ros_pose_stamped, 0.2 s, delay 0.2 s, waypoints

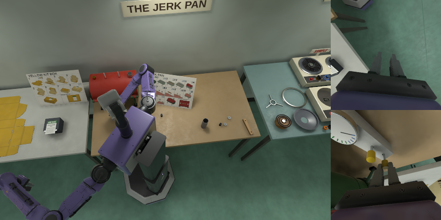R 442 -199 87, 47 18 -87, -35 94 0, 16. L 453 517 313, 0 0 -100, -4 100 0, 25. Base. Camera -349 270 1591, 24 -42 -88, -87 -49 0
right_pose: {position: {x: 0.4415, y: -0.1986, z: 0.0868}, orientation: {x: -0.173, y: 0.950, z: 0.048, w: 0.255}}
right_gripper: {position: 0.0164}
left_pose: {position: {x: 0.4532, y: 0.5165, z: 0.3128}, orientation: {x: -0.021, y: 1.000, z: 0.000, w: 0.000}}
left_gripper: {position: 0.0254}
base: {forward: 0.0000, left: 0.0000, turn_left: 0.000}

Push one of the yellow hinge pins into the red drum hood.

right_pose: {position: {x: 0.4416, y: -0.1985, z: 0.1016}, orientation: {x: -0.173, y: 0.950, z: 0.048, w: 0.255}}
right_gripper: {position: 0.0000}
left_pose: {position: {x: 0.4535, y: 0.5165, z: 0.3128}, orientation: {x: -0.017, y: 1.000, z: 0.001, w: -0.003}}
base: {forward: -0.0003, left: 0.0000, turn_left: 0.000}
